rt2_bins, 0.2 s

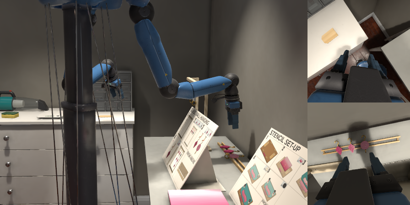R 480 -464 176, 8 -5 -100, -68 -73 -2, 65. L 357 290 254, 45 12 -88, 7 -99 -10, 61. Base. Camera -956 -1289 554, 71 68 -16, 69 -72 1

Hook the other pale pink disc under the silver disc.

0 123 118 93 136 139 128 79 128 128 128 128 128 128 91 128 128 128
